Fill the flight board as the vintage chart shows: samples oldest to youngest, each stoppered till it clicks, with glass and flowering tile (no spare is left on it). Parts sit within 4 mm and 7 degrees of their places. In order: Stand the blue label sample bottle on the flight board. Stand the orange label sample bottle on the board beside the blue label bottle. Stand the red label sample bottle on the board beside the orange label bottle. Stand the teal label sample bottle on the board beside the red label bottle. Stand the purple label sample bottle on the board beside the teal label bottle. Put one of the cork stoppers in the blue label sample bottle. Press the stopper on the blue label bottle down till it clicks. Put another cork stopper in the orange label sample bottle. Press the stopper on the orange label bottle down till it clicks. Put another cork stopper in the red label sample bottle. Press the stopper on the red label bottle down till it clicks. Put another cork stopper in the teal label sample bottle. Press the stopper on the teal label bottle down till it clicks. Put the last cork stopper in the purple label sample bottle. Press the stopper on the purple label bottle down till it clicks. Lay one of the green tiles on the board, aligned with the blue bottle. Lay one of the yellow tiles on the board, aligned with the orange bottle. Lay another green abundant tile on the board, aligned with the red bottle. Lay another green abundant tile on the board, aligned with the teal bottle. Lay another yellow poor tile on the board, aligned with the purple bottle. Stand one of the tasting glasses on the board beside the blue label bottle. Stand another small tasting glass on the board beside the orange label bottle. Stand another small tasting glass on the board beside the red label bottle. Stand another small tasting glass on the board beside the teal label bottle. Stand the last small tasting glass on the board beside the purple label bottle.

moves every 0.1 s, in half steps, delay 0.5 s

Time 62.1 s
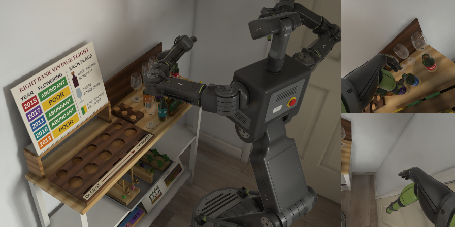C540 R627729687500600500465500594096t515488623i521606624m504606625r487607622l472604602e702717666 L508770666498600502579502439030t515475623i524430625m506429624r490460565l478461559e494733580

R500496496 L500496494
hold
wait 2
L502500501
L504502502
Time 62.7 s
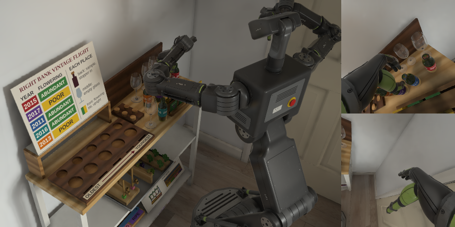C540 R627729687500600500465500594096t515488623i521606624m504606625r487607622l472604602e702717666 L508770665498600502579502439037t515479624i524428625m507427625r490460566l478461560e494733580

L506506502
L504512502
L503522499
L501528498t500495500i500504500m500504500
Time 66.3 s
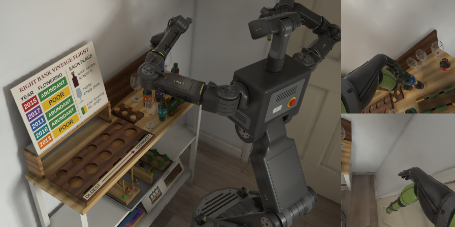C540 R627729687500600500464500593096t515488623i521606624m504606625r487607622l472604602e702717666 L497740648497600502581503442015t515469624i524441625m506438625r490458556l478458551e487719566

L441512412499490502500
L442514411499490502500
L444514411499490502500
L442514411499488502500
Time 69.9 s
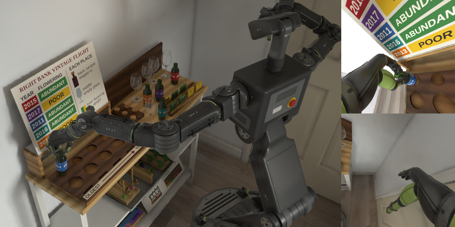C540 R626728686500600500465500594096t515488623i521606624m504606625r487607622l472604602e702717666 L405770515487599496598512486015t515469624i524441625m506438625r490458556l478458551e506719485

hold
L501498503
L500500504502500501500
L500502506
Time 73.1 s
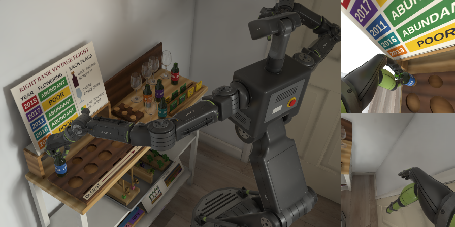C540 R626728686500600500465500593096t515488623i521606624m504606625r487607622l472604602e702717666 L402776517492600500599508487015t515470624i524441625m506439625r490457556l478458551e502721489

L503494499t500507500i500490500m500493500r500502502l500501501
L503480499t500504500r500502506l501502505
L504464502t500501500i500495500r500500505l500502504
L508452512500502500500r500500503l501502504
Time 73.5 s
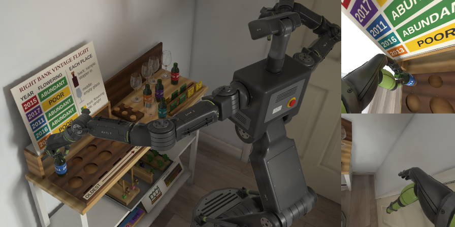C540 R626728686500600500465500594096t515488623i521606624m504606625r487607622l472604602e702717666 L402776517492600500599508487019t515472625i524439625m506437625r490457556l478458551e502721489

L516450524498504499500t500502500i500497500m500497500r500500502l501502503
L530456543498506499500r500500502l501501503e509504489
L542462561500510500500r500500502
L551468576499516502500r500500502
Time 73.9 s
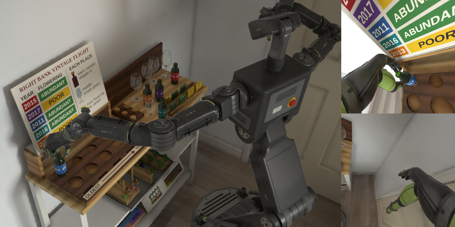C540 R626728686500600500465500594096t515488623i521606624m504606625r487607622l472604602e702717666 L402772516492600500599508487032t515477624i524430625m506430625r490459561l478460555e503720489

L556472582497520501500r500500502l500500501
L559476586497522501500
L560480588497524501500r500500501l500499501
L560484588496528500500r500501501
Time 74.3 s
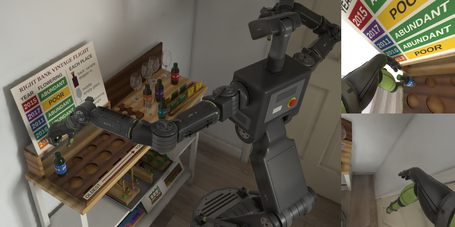C540 R626728686500600500465500594096t515488623i521606624m504606625r487607622l472604602e702717666 L408763525492600500598508482036t514478624i524427625m506427625r490459563l479462558e505720487

L561486591496530498500
L560488590497532501500
L560490588497532501500
L560492588497534501500
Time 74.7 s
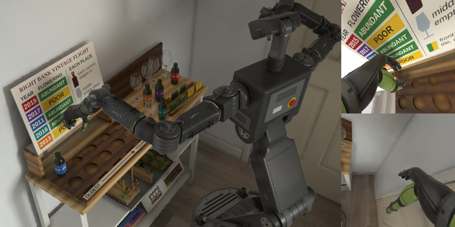C540 R626728686500600500465500594096t515488623i521606624m504606625r487607622l472604602e702717666 L420758543490599499594509466036t514479624i524427625m506427625r490459565l478461559e506720485

L560494588497534501500
L562496589497536501500
L560498588495536502500
L560500588495534502500
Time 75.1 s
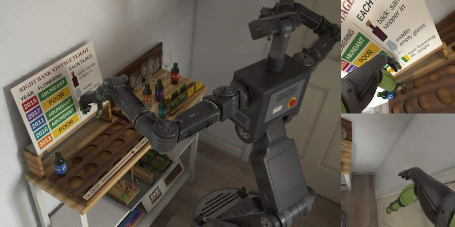C540 R626728686500600500465500593096t515488623i521606624m504606625r487607622l472604602e702717666 L434756563488599498583509445037t514479624i524427625m506427625r490460566l478461559e503720488

L560502588497534501500
L561504587497534501500
L561506587497532501500e468508556
L561508587497530501500e469506563
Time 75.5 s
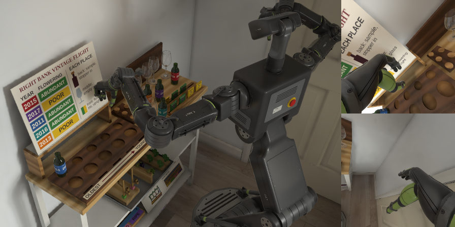C540 R626728686500600500465500593096t515488623i521606624m504606625r487607622l472604602e702717666 L447755582486599498565508425037t514479624i524427625m506427625r490460566l478461559e498721495

L561508587497530503500e471506568
L561512587497528503500e473508569
L559516586497524501500
L558518583497522501500
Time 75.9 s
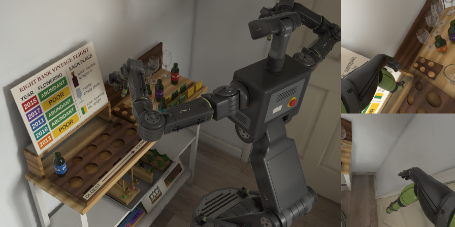C540 R626728687500600500465500593096t515488623i521606624m504606625r487607622l472604602e702716666 L460756601485599499545506411037t514479624i524427625m506427625r490460566l478461559e491724506

L557522581499520502500
L549526569500514500500
L541530556500510500500
L528532536500506500500
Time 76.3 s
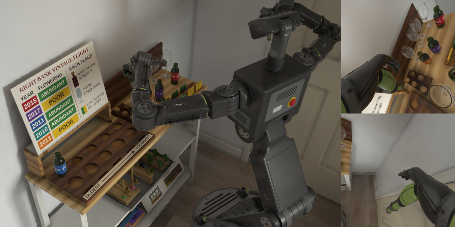C540 R626729687500600500465500594096t515488623i521606624m504606625r487607622l472604602e702717666 L473759620483599500525504403037t514479624i524427625m506427625r490460566l478461559e485725522

L515530517
L507518505502502501500
hold
hold
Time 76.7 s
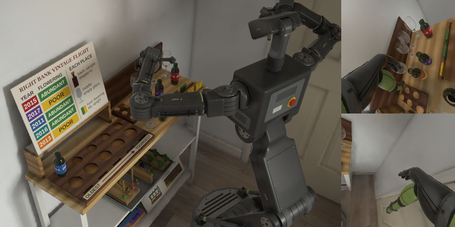C540 R626728687500600500465500593096t515488623i521606624m504606625r487607622l472604602e702717666 L483765636483599500514503401037t514479624i524427625m506427625r490460566l478461559e483729537

hold
hold
hold
L499498497
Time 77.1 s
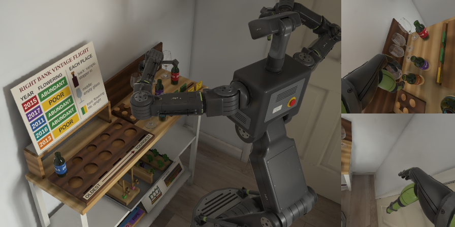C540 R626728687500600500465500593096t515488623i521606624m504606625r487607622l472604602e702717666 L485770639482598501512503401037t514479624i524427625m506427625r490460566l478461559e483731539

hold
L500498496
hold
L501498498
hold
L501502498
L499510497
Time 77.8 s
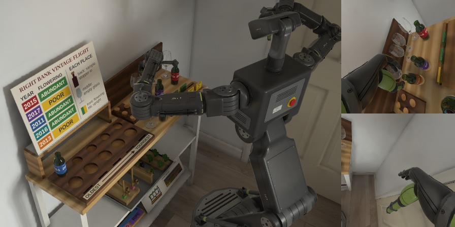C540 R626728687500600500465500594096t515488623i521606624m504606625r487607622l472604602e702717666 L485770639482598501512503401037t514479624i524427625m506427625r490460566l478461559e483731539

L499520497
L499528497
L502530496t501495500i500505500m500505500
L502528496
L502520496t500495500i500505500m500505500
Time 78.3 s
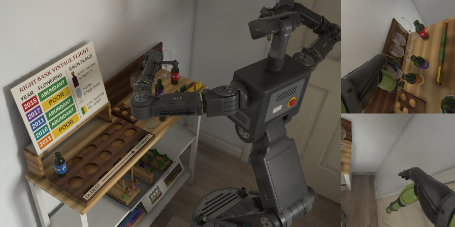C540 R626728687500600500465500594096t515488623i521606624m504606625r487607622l472604602e702717666 L485771639483598501512503401037t514479624i524427625m506427625r490460566l478461559e483731539

L501512498t500496500i500505500m500505500
Lt500496500i500505500m500505500
Lt500496500i500505500m500506500
L501498498t500496500i500505500m500506500
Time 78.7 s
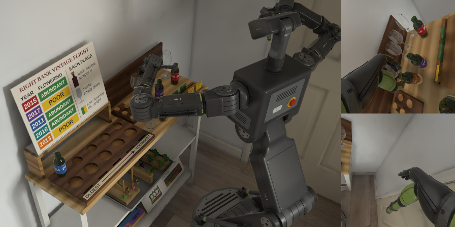C540 R626728687500600500465500593096t515488623i521606624m504606625r487607622l472604602e702717666 L485777638483598501512503401029t515475624i524431625m506431626r490460566l478461559e484734538

Lt500501500i500505500m500506500
Li500505500m500500499
Lt500495499i499501500m500502499
Lt501487497i499502499m500504498r500500498l500500499
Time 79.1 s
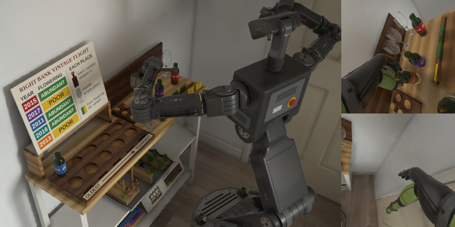C540 R626728687500600500465500593096t515488623i521606624m504606625r487607622l472604602e702717666 L485779638483598501512503401019t515471625i524437625m506437626r490460566l478461559e484734538

Lt501484496i499504498m500506498r500500497l501500497
Lt501489497r500500497
Lr500500497l501499497
Lr500500497
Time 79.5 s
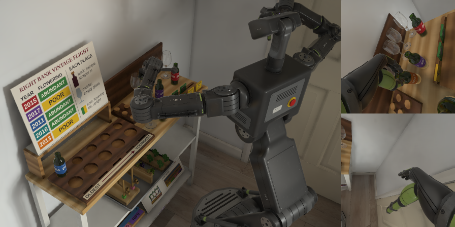C540 R626728687500600500465500594096t515488623i521606624m504606625r487607622l472604602e702717666 L485779639483598501512503401018t515472625i524441626m506439625r490460566l478461559e484734538

L500490496r500500497l500500498
L495476491r500500497l500500498e498482495
L488458482500496500500
L480446465500494500500t501487497i499505498m499507497r500499497l500499498
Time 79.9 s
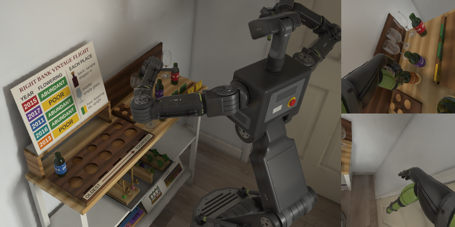C540 R626728687500600500465500594096t515488623i521606624m504606625r487607622l472604602e702717666 L485779638483598501512503401015t515470624i524440625m507439626r490460562l479460556e484734538

L468442447501492503500t501486496i499506498l500499498
L458440435501488503500t501485496m499508497
L452450423499482502500r500499499l500499499
L445466414499478502500l500499499
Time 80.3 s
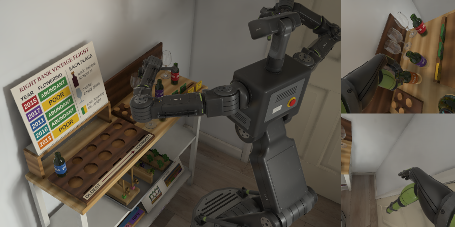C540 R626729687500600500465500594096t515488623i521606624m504606625r487607622l472604602e702717666 L484775637483598500513503401016t515470624i524440625m507439626r490460559l479460554e484731537

R501498498 L442482411499474502500i498507498r500498499
L440492410500472504500
L441494408500470504500
L441494408500468504500
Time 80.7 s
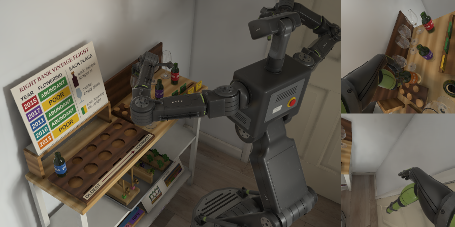C540 R626728687500600500465500593096t515488623i521606624m504606625r487607622l472604602e702717666 L475764623481598499522503403015t515469624i524440625m506439626r490459557l478459552e485727524

L441494408498466506500
L441494408498464506500
L441494408500464504500
L442494411500466504500
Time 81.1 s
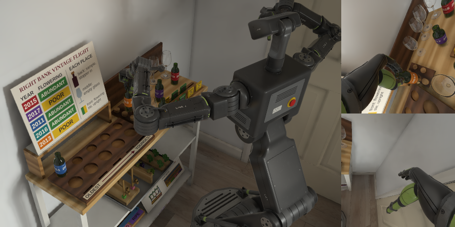C540 R626728687500600500465500594096t515488623i521606624m504606625r487607622l472604602e702717666 L461762604479598495542505409015t515469625i523439626m506439626r490457556l478458551e490725508

L443494409500466506500t500486496
L441496408500468506500
L442496411500470504500
L441496408498470504500e516500477
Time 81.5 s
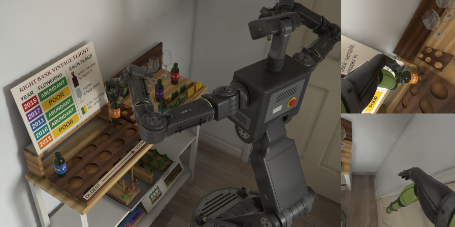C540 R626728687500600500465500593096t515488623i521606624m504606625r487607622l472604602e702717666 L448761583478597490564506423015t515469625i523440626m506439626r490457556l478458551e496722497

L442498411498474506500
L442502411500476504500
L450510418498480504500
L455512431498486504500
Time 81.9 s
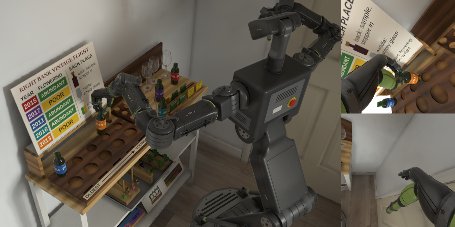C540 R626728686500600500465500593096t515488623i521606624m504606625r487607622l472604602e702717666 L435761563478596485580509441015t515469624i523440626m506439626r490457556l478458551e502720490

L467518449499492502500
L481528468499496502500
L492530484
L500522496
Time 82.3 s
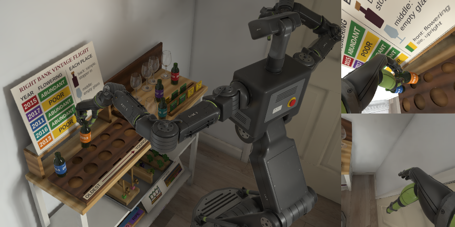C540 R626728686500600500465500593096t515488623i521606624m504606625r487607622l472604602e702717666 L422763544479596480590510457015t515469624i523440626m506439626r490457556l478458551e505720486

L503514499500498500500
hold
hold
hold
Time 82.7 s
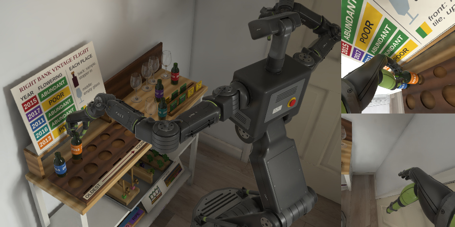C540 R626728686500600500465500594096t515488623i521606624m504606625r487607622l472604602e702717666 L416769536479596479591511460015t515469624i523440626m506439626r490457556l478458551e506719486

hold
hold
L503494503
hold
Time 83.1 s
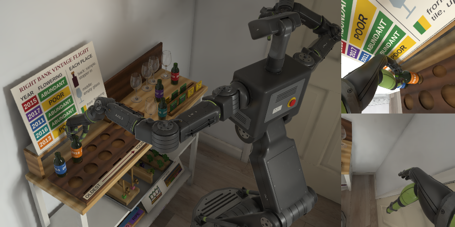C540 R626728686500600500465500594096t515488623i521606624m504606625r487607622l472604602e702717666 L416771536480596479591511461015t515469624i523440626m506439626r490457556l478458551e505719486

hold
hold
L504498502
L502500501t499487496
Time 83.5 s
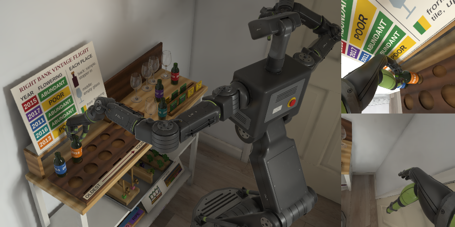C540 R626728686500600500465500594096t515488623i521606624m504606625r487607622l472604602e702717666 L416771536480596479591511461015t515469624i523440626m506439626r490457556l478458551e505719486

L503502499
L503502499
L502502501
L504502502
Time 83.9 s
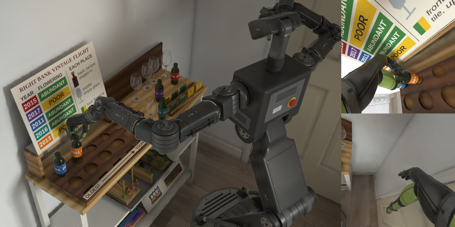C540 R626728686500600500465500593096t515488623i521606624m504606625r487607622l472604602e702717666 L416771536480596479591511461015t515469624i523440626m506439626r490457556l478458551e505719486

L504502502
L504500502t502486496
L502500501
L498500499
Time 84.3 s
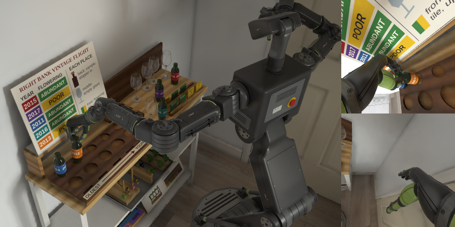C540 R626728686500600500465500593096t515488623i521606624m504606625r487607622l472604602e702717666 L416772536480596479591511461015t513470624i523440625m506439626r490457556l478458551e505719486

hold
L500498500
L506498502
L510498502
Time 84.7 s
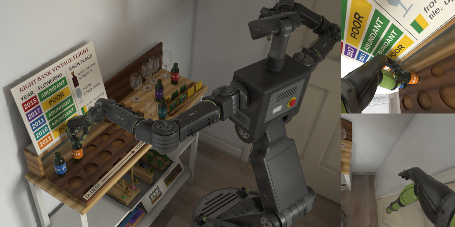C540 R626728686500600500465500593096t515488623i521606624m504606625r487607622l472604602e702717666 L417774537480596479591511461015t514470624i523440625m506439626r490457556l478458551e505719486

L513498501
L507500499502500501500
L501500498503500499500
L496500498502500496500
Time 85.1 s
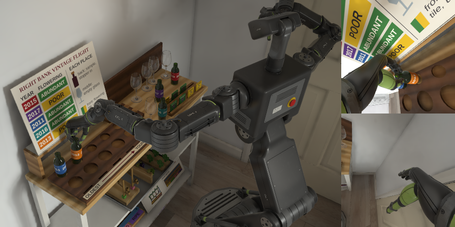C540 R626728686500600500465500594096t515488623i521606624m504606625r487607622l472604602e702717666 L416774536480596479591511461015t514470624i523440625m506439626r490457556l478458551e505719486

L492498499502500494500
L491500496503500493500
L493500497505500493500
L496498498
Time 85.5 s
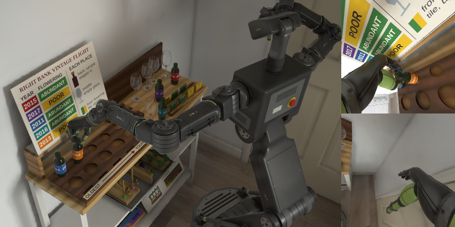C540 R626728686500600500465500594096t515488623i521606624m504606625r487607622l472604602e702717666 L417775536480596480591511461015t514470624i523440625m506439626r490457556l478458551e506719486

hold
hold
L502496501t502488497i499505498m500507497
Lt501495499i500502499m500503499
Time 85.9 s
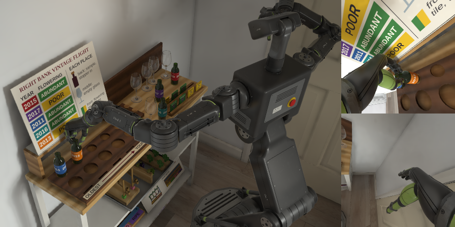C540 R626728686500600500465500593096t515488623i521606624m504606625r487607622l472604602e702717666 L415776536485597482592507461015t514470624i523440625m506439626r490457556l478458551e504720487

Lt500501500i500499500m500499500
Lt500503500i500497500m500497500
Lt500504500i500495500m500495500
L503494499t500508500i500491500m500491499r500500503l501502502
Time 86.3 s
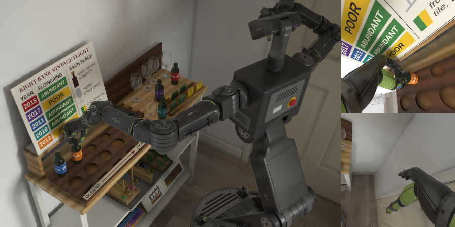C540 R626728686500600500465500594096t515488623i521606624m504606625r487607622l472604602e702717666 L415776536485597483592507461015t514470624i523440625m506439626r490457556l478458551e504720487

L503480499t501504500i500493500m500493499r500501504l500501503
L504464502m500497499r500502507l501502506
L508454512l500501504
L518452525t500502500i500497500m501498500r499500503
